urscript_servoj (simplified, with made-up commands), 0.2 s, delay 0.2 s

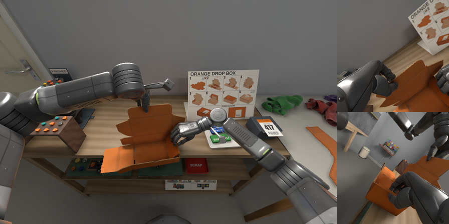R joints 45 32 -50 83 111 -70 -75, 432 -42 874, -8 44 -89, -18 88 45, 6, tips 16 39 122, 21 60 126, 4 60 126, -12 59 121, -27 56 109. L joints 89 34 -78 113 53 -94 78, 487 92 1050, 4 1 -100, -100 -7 -5, 0, tips 16 -38 124, 21 -50 125, 6 -49 124, -12 -48 121, -27 -87 110. Torso joints 311. Base. Head 0 42. Camera 87 0 1408, 73 0 -69, 0 -100 0
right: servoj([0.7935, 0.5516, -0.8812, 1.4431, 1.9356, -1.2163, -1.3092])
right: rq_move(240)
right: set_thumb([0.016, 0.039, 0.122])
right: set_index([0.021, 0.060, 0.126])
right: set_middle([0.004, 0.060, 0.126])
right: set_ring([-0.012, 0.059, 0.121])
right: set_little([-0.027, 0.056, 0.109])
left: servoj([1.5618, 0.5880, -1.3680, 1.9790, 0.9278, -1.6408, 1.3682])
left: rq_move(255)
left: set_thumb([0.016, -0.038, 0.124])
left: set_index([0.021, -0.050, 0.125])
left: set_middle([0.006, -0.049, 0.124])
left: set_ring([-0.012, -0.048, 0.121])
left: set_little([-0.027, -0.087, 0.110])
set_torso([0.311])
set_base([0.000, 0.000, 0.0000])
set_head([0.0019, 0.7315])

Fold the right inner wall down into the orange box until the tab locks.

right: servoj([0.7865, 0.5452, -0.8901, 1.4267, 1.9250, -1.2142, -1.3161])
right: rq_move(255)
right: set_thumb([0.018, 0.056, 0.115])
right: set_index([0.021, 0.047, 0.121])
right: set_middle([0.004, 0.052, 0.123])
right: set_ring([-0.012, 0.057, 0.121])
right: set_little([-0.027, 0.057, 0.109])
left: servoj([1.5632, 0.5849, -1.3668, 1.9691, 0.9296, -1.6390, 1.3633])
left: set_thumb([0.019, -0.065, 0.111])
left: set_index([0.019, -0.032, 0.117])
left: set_middle([0.005, -0.041, 0.120])
left: set_ring([-0.011, -0.044, 0.120])
left: set_little([-0.027, -0.089, 0.110])
